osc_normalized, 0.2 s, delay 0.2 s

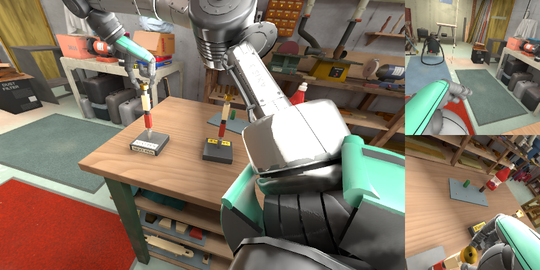R 555 -352 1164, -1 1 -100, -42 -91 0, 13, tips 15 27 124, 15 66 125, 7 44 66, -10 42 59, -22 41 54. L 449 54 1235, 38 -65 -66, -91 -38 -15, 96, tips 15 12 123, 21 -106 124, 4 -106 125, -13 -107 122, -28 -104 102. Base. Head -52 30. Camera 109 -71 1321, 47 -68 -56, -78 -62 9

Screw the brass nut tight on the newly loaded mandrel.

[0.000, -0.006, -0.004, -0.001, 0.000, 0.496, 0.63, 0.000, -0.014, 0.001, 0.000, 0.013, 0.001, 0.000, 0.000, 0.000, 0.000, 0.000, 0.000, 0.000, 0.000, 0.000, 0.000, 0.000, 0.000, 0.000, 0.000, 0.000, -1.00, 0.000, 0.000, 0.000, 0.000, 0.000, 0.000, 0.000, 0.000, 0.000, 0.000, 0.000, 0.000, 0.000, 0.000, 0.000, 0.000, 0.000, 0.000, 0.000, 0.000]
